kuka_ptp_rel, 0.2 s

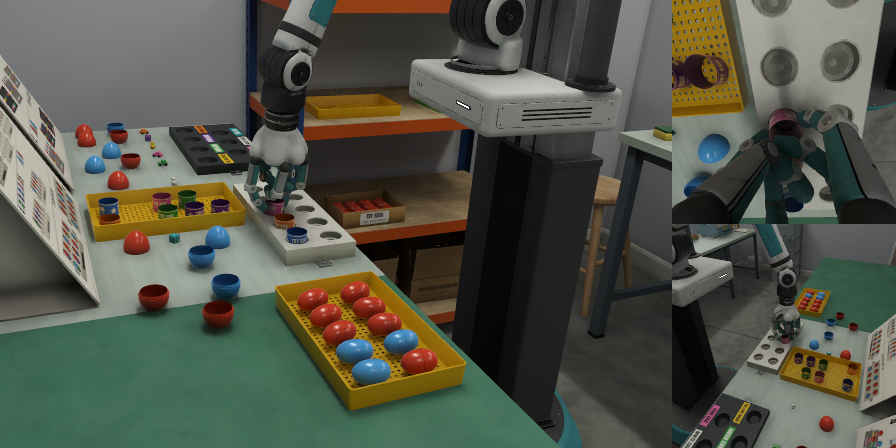R joints -13 34 120 -14 25 -99, 501 75 51, 4 -10 -99, -56 82 -10, 20, tips 0 29 98, 28 -2 150, 5 -12 115, -6 -11 115, -18 -10 147. Torso joints 714. Camera 815 1249 527, -32 -86 -39, -94 33 5

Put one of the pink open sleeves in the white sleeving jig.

PTP_REL {A1 0.06, A2 -0.02, A3 0.05, A4 0.01, A5 -0.03, A6 -0.06}
GRIP(22.3)
